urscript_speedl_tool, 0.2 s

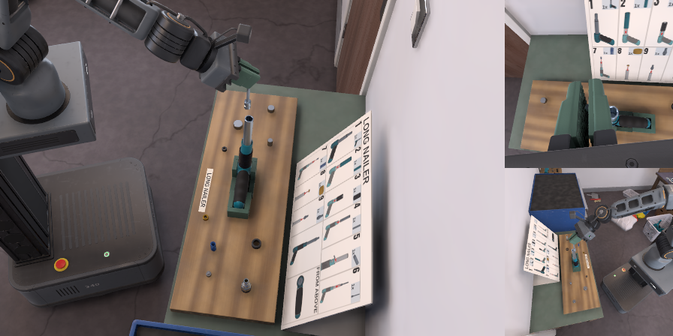R 10 749 706, 79 62 7, 8 1 -100, 5. Camera 1132, 2 84 54, 100 -2 0

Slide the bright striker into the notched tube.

speedl(in_tool([-0.018, 0.074, 0.028, 0.01, -0.01, 0.01]), a=5)
rq_move(255)
